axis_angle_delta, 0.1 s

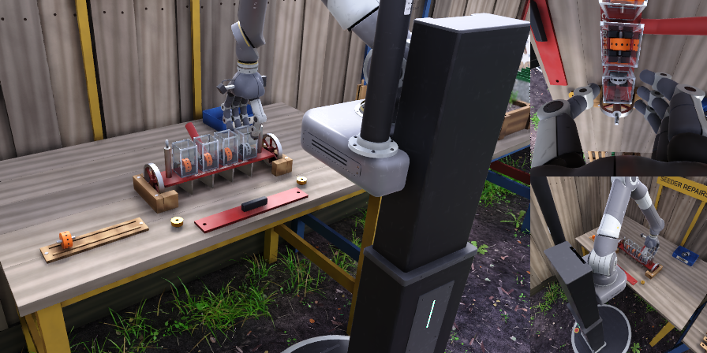R 549 75 155, 0 0 -100, 100 9 0, 65, tips 0 -45 176, 30 43 178, 0 43 178, -30 43 178. Base. Camera -634 756 719, 74 -48 -47, -52 -85 4

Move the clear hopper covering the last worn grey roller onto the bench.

position: 0.0 0.0 -1.3; rotation: 0.28 -0.96 -0.11 0.1; gripper: 6.5; thumb: 0.0 0.0 0.0; index: 0.0 0.0 0.0; middle: 0.0 0.0 0.0; ring: 0.0 0.0 0.0
base: 0.0 0.0 0.0
